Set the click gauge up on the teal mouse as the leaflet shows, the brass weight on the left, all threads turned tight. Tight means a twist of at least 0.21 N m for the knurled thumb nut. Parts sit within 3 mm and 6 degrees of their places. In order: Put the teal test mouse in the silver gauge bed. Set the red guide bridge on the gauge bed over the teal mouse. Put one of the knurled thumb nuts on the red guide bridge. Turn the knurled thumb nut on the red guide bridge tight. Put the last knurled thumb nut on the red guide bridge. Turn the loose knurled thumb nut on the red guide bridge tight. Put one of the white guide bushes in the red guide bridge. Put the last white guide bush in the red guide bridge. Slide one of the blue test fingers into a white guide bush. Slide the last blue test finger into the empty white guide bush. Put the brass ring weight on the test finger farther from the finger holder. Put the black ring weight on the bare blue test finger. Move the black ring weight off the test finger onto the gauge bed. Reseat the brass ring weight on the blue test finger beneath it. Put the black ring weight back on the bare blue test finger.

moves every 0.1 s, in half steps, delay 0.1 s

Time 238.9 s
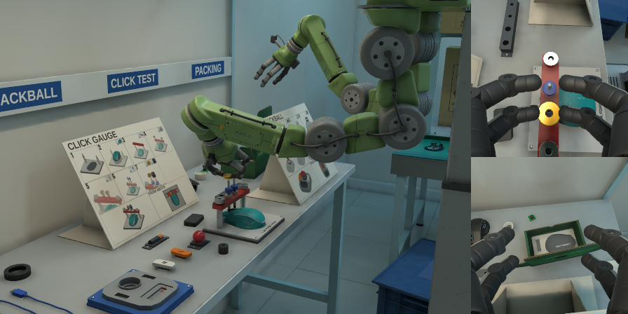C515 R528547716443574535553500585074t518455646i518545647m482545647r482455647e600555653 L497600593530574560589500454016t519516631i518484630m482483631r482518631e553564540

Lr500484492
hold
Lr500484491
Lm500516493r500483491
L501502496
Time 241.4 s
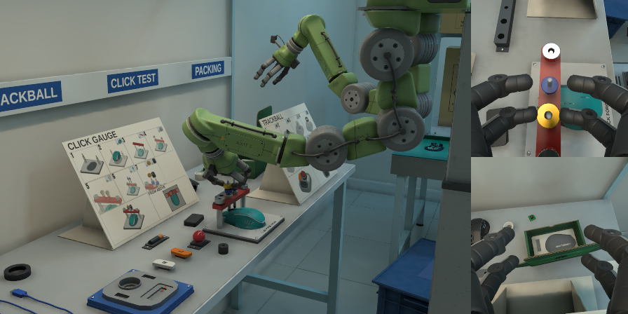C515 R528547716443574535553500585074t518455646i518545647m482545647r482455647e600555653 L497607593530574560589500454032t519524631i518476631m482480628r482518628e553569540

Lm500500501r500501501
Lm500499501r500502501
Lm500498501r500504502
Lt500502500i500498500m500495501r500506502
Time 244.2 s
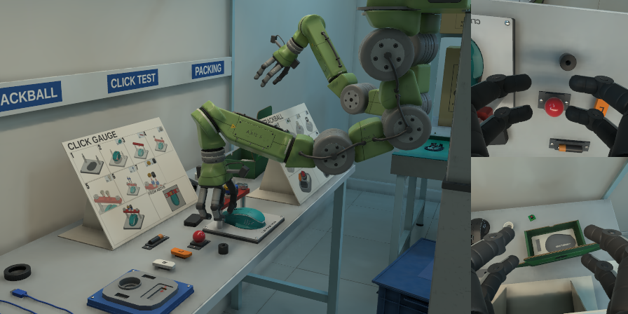C515 R528547716443574535553500585074t518455646i518545647m482545647r482455647e600555654 L489619550507600498454502411035t519526631i518475630m482475630r482525631e558571539

L500550482504524511500
L501528496501510506500
L501510498
L502500501
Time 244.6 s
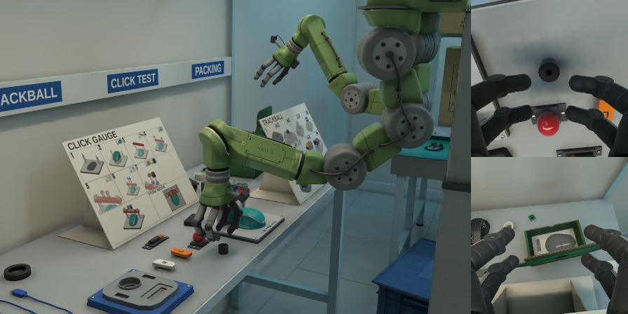C515 R528547716443574535553500585074t518455646i518545647m482545647r482455647e600555653 L488628546500600500439500421036t519526631i518474630m482474630r482525631e564579537

hold
hold
hold
L501512498
L500526497
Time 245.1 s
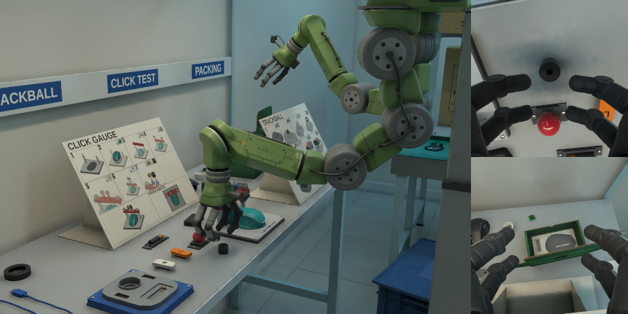C515 R528547716443574535553500585074t518455646i518545647m482545647r482455647e600555653 L489628546500600500439500421036t519526631i518474630m482474630r482525631e564579537

L500536497
L500536497
L501528498
L501518498
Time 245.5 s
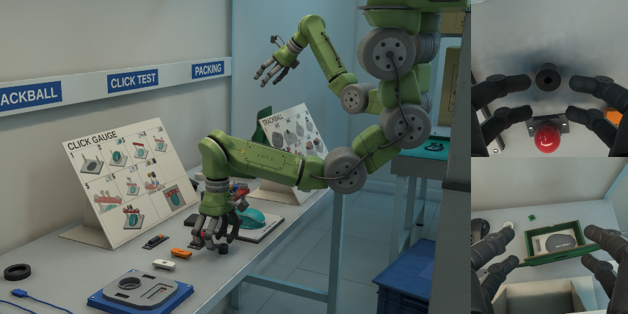C515 R528547716443574535553500585074t518455646i518545647m482545647r482455647e600555653 L488635546500600500439500421036t519526631i518474630m482474630r482525631e564582537

L503510500
hold
hold
Lt500497500i500503500m500502500r500497500
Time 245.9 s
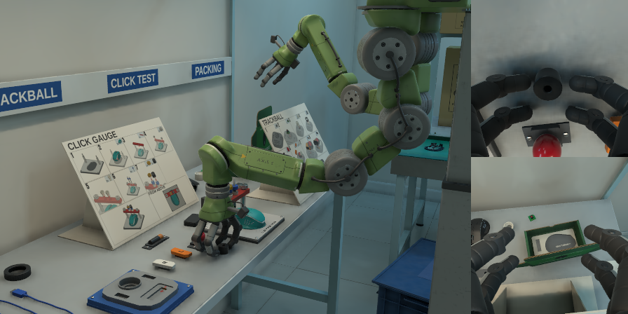C515 R528547716443574535553500585074t518455646i518545647m482545647r482455647e600555653 L488638546500600500439500421036t519526631i518474630m482474630r482525631e565583537

Lt500494500i500505500m500505500r500495500
Lt500495500r500495500
Li500505500m500505500r500495500
Lt500498500i500505500m500505500r500495500
Lt500498500i500499500
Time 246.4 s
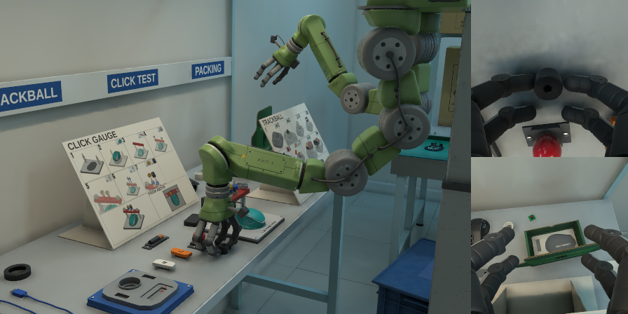C515 R528547716443574535553500585074t518455646i518545647m482545647r482455647e600555653 L488638546500600500439500421026t519521631i518479631m482479630r482521631e565583537

Lt500497500i500498500m500503500
Lt500501499i500502499r500499499
Lt500499498i500507498m500504498r500496498
hold
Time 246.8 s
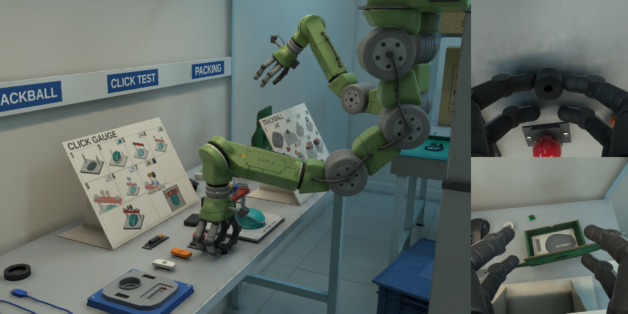C515 R528547716443574535553500585074t518455646i518545647m482545647r482455647e600555653 L488638546500600500439500421024t519519630i518480630m482483630r482517630e565583537

Lt500497499i500507498m500504498r500495498
Lt500496499m500503499r500496499
hold
Li500506498m500502500
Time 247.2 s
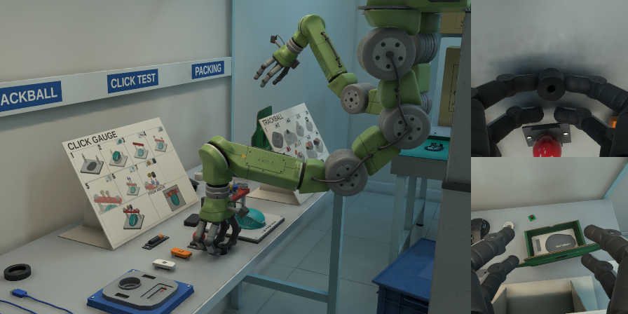C515 R528547716443574535553500585074t518455646i518545647m482545647r482455647e600555653 L488638546500600500439500421021t519520630i518483630m482487628r482512628e565583537

hold
L501496498t500497499i500505499m500500501r500501501
L501486498t500498499i500504499m500498501r500502501
L501472498i500503499m500497501
